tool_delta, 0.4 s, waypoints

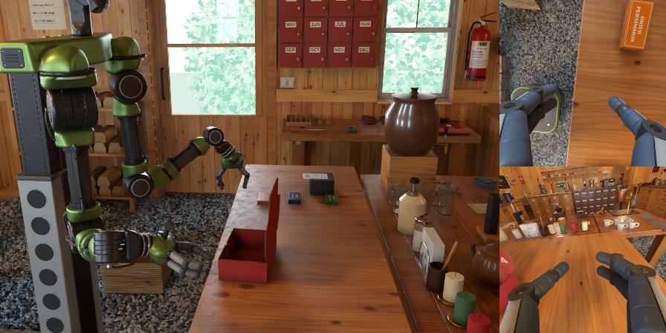R -116 599 1108, 94 32 -9, -9 1 -100, 40, tips 0 -29 145, 12 28 147, -12 28 146. L -76 697 1949, 1 98 19, 100 0 -7, 76, tips 0 47 145, 12 -46 147, -12 -46 147. Base. Camera 1650, 0 30 95, 100 1 0

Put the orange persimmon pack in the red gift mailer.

R500500500500500500501t500500500i500500500m500500500 L511497503502500494501t500500500i500500500m500500500 B500500500
